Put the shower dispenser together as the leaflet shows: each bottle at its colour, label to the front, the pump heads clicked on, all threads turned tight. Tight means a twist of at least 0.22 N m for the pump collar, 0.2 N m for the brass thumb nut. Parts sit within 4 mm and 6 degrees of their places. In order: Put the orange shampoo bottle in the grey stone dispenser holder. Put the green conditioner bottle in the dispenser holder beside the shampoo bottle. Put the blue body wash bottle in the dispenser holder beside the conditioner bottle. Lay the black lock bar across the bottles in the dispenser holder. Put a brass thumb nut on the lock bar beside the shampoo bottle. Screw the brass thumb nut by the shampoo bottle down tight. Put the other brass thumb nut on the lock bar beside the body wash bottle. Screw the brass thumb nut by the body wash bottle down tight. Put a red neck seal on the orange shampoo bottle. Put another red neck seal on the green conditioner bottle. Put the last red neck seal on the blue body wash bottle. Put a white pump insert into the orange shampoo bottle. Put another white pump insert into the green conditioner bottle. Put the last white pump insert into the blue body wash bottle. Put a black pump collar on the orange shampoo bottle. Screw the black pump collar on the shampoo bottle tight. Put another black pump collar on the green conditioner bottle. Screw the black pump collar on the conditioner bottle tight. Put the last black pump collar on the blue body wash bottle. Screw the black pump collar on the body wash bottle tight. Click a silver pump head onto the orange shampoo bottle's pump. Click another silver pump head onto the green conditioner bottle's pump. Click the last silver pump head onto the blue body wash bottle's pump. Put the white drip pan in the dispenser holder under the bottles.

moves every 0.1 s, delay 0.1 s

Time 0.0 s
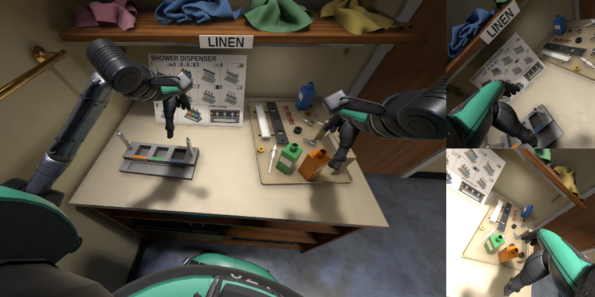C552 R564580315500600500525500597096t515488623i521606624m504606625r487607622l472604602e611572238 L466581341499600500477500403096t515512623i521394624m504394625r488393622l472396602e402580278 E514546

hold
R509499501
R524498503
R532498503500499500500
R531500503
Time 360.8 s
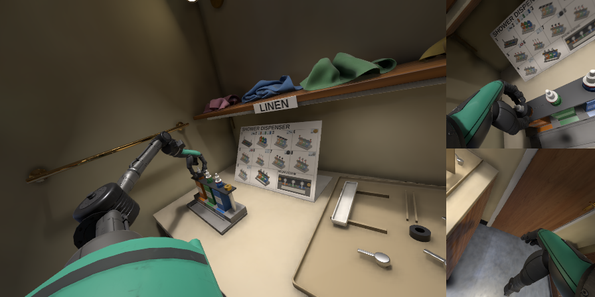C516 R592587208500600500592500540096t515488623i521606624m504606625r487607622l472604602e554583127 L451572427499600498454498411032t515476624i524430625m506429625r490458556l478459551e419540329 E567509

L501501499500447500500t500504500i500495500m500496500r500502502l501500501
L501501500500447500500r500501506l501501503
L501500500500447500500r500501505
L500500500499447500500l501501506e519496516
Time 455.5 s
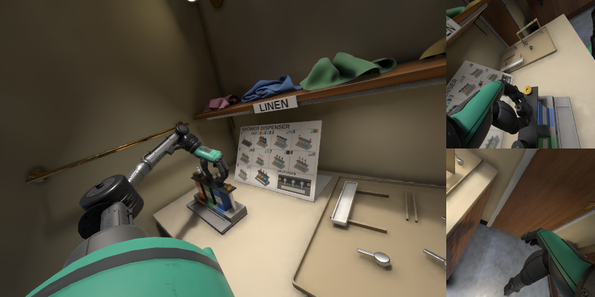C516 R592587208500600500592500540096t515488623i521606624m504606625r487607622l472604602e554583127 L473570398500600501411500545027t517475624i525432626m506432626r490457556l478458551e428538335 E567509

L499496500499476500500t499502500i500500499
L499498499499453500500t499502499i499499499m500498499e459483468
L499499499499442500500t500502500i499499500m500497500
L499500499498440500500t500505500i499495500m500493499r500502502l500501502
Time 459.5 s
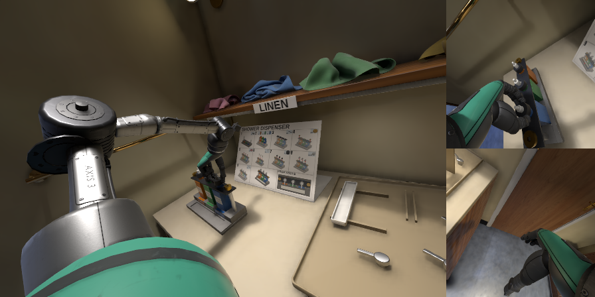C516 R592587208500600500592500540096t515488623i521606624m504606625r487607622l472604602e554583127 L474570398500600500556500417027t517474624i523433625m506432625r490458556l478458551e433497319 E567509

L498499499501559499500e456511472
L498499500501559499500
L498498500501556500500
L498498501501553500500
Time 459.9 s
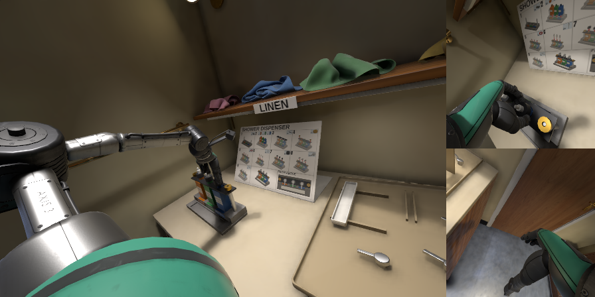C516 R592587208500600500592500540096t515488623i521606624m504606625r487607622l472604602e554583127 L474571398500600499490499401027t517474624i523432625m506431625r490458556l478458551e417505310 E567509

L498498501501551499500
L499497502501550499500
L499497502502550499500
L499497502502553499500t496484495i500506498m500507497r499499500
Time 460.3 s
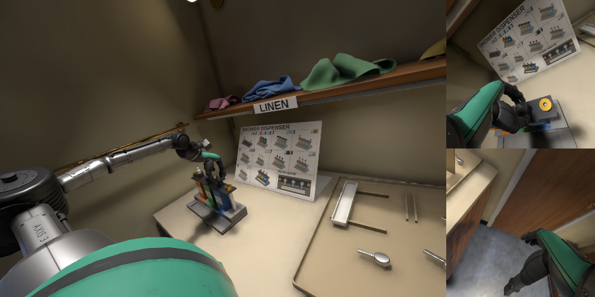C516 R592587208500600500592500540096t515488623i521606624m504606625r487607622l472604602e554583127 L473571398499600499429499430027t517474625i523432625m506431625r490458556l478458551e409523313 E567509

L499496502501557499500
L499496502501559499500
L500496502501559499500
L500496502501559499500
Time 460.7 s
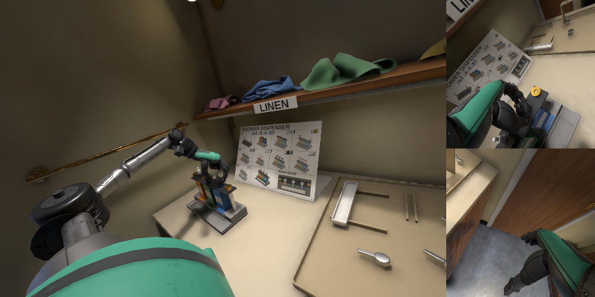C516 R592587208500600500592500540096t515488623i521606624m504606625r487607622l472604602e554583127 L473571398499600500400499501027t516473624i524431625m507431625r490457556l478458551e417535326 E567509

L501496502501556499500t497489497i499506499m500506498
L501497501500540499500t499497499i500502499m500502499
Lt500501500i500501500m500500499
L500497499500485500500t500502500i500499500m500499500
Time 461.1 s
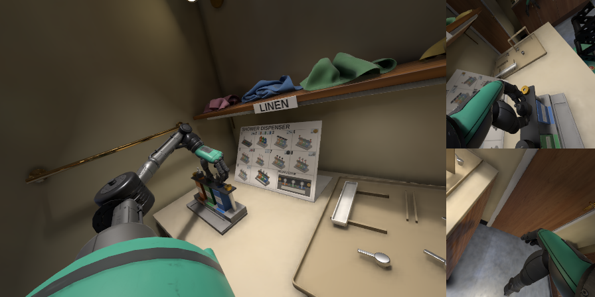C516 R592587208500600500592500540096t515488623i521606624m504606625r487607622l472604602e554583127 L473571398500600500415500552029t517474624i525430625m507430625r490457556l478458551e432539337 E567509

L500497499500458500500t500502500m500498500
L499498498499443500500t500502500i500498500m500497500
L500500499499440499500t500506500i499496500m500495500r500501501l500501501
L501501499499440499500t499505500m500498500r500502504
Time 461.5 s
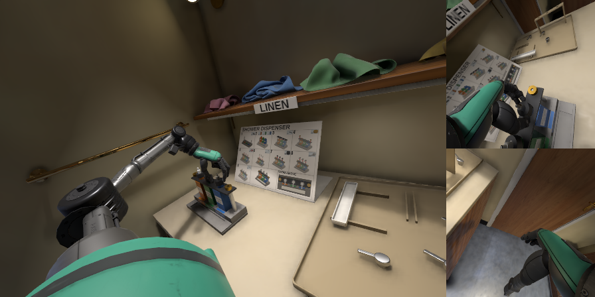C516 R592587208500600500592500540096t515488623i521606624m504606625r487607622l472604602e554583127 L473571399499600500401499488035t516477624i524428625m507427625r490458556l478458551e416533325 E567509

L501501499500441499500i499498500r500501503l501502505e477465460
L501500499500444499500r500501507l501501503
L501500499500447500500l501501505
L501500499500450500500l500501504
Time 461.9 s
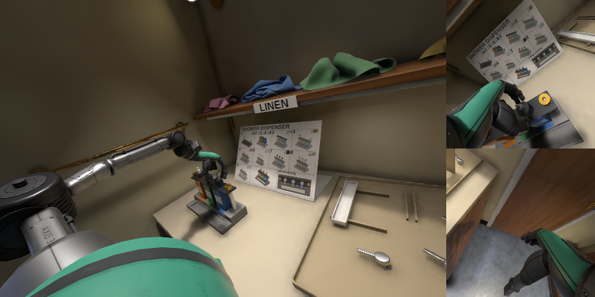C516 R592586208500600500592500540096t515488623i521606624m504606625r487607622l472604602e554583127 L473570398499600499445499416040t515480624i524425626m507426625r490460564l479461557e411516311 E567509

L500501500501452500500r500500502l500501504
L500501500500452500500r500500502e535451496
L501501499500450500500e528475508
L501500500500447500500e520496519
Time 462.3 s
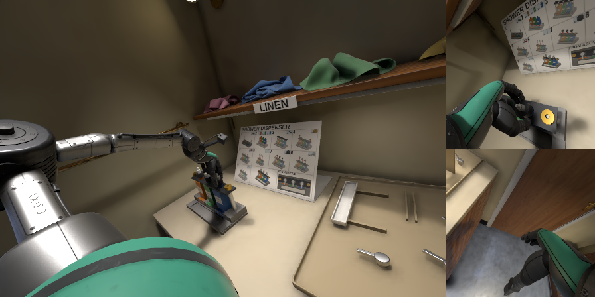C516 R592587208500600500592500540096t515488623i521606624m504606625r487607622l472604602e554583127 L473570398500600500510500400040t515480624i524425626m507426625r490460566l478461560e422498310 E567509

L499500501500443500500
L499500501500441500500
L500500500499440501500
L500501500499440501500
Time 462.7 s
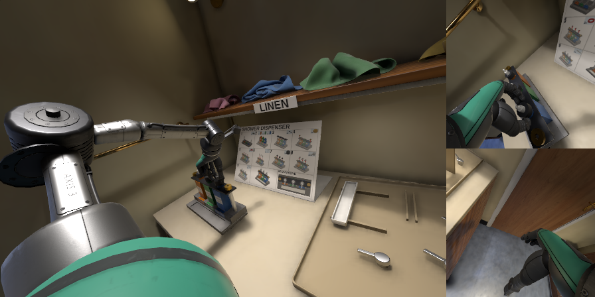C516 R592587208500600500592500540096t515488623i521606624m504606625r487607622l472604602e554583127 L473570399500600501572500431040t515480624i524425626m507426625r490460566l478461560e435498320 E567509

L499501500498440500500
L499501499498440500500t500498500i500503500m499502500
L499501499498440500500t500493500i500505500m499505500e541516525
L499501499498443500500t500491500i500505500e548509518
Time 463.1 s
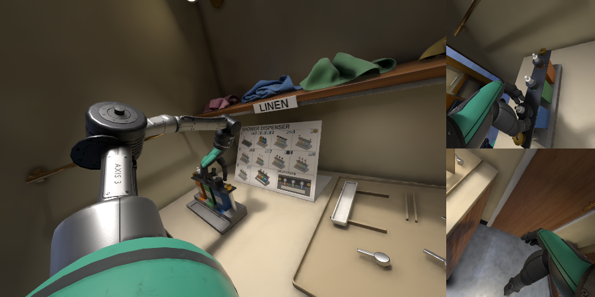C516 R592587208500600500592500540096t515488623i521606624m504606625r487607622l472604602e554583127 L473570398500600500599500517034t515478624i524429626m506429625r490460566l478461560e451504332 E567509

L500499500499463500500t500501500i500505500m500505500
L500499500i500506500m500505500e515500502
L498500500500499499500t501499500i500501500m501500500
Lt501491499i500502499m500501499r500500499l501499499
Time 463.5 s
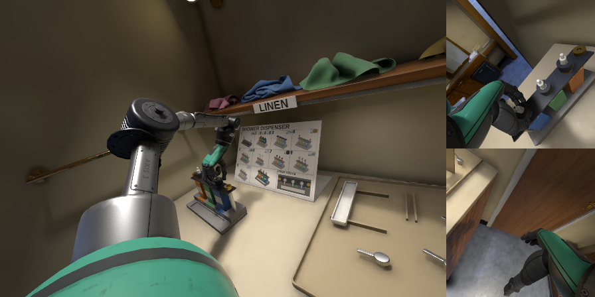C516 R592587208500600500592500540096t515488623i521606624m504606625r487607622l472604602e554583127 L473570398500600501592500538030t515479624i524434626m506433625r490460566l478461560e460504334 E567509

L500499500t501486497i499503498m500503498r500500497l501499497
Lt501485497i499504499
Li499504499m500505499r500500497l501500497
L499499499500510500500t501481495i499508498m500509497r500500497
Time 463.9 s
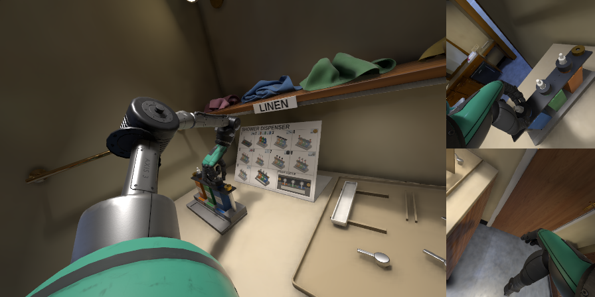C516 R592587208500600500592500540096t515488623i521606624m504606625r487607622l472604602e554583127 L473570398500600501593500537027t515475624i523434625m506432625r490460563l479461556e460504334 E567509

L499499499500531500500t503471490i499513496m499513495l500500498
L499499499500549499500t503469489i499514496m499513495r500500497l500500498e473478478
L499499499500557499500t502467488i498514495m499514494l500500498e460483476
L499499499501559500500t502468488r500499497l500499498
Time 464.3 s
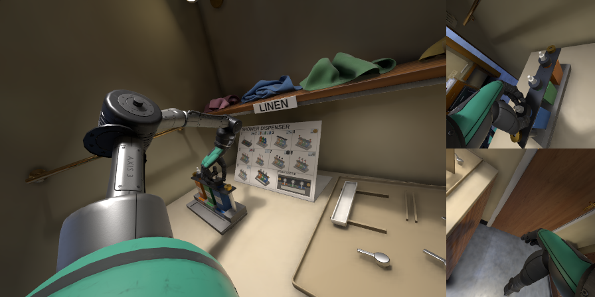C516 R592587208500600500592500540096t515488623i521606624m504606625r487607622l472604602e554583127 L473570399500600500598500482025t516475624i524435625m505434624r490460560l479461554e450498327 E567509

L499499499501559500500t501470489i498513496m500512495r500499497l500499498
L499499499501558500500t500471490
L499498499501558499500t500473491i499512497m501510496r500499498l500499499
L499498499501558499500t499475492i499511497l500499499
